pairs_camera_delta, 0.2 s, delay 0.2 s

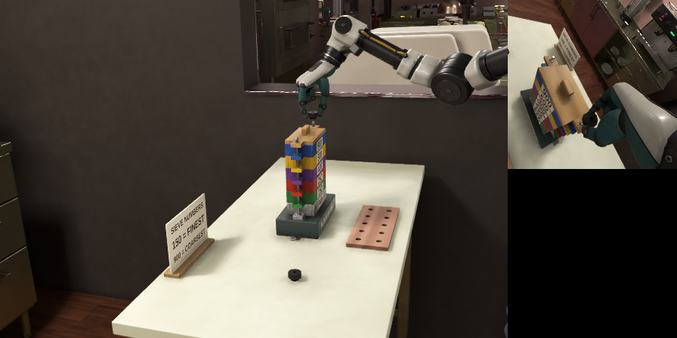R 159 -151 1534, 5 95 30, -96 13 -24, 13, tips 15 28 124, 15 66 126, 6 45 62, -10 42 56, -22 42 51. Base. Camera 1375, -5 -95 -31

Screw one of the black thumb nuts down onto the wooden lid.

position x=+2 y=+11 z=+3 rotation rx=+0.0 ry=+0.0 rz=+0.1 grip=-13 thumb thumb_x=+1 thumb_y=+16 thumb_z=-4 index index_x=+2 index_y=-15 index_z=-4 middle middle_x=+0 middle_y=+0 middle_z=+0 ring ring_x=+0 ring_y=+0 ring_z=+0 little little_x=+0 little_y=+0 little_z=+0
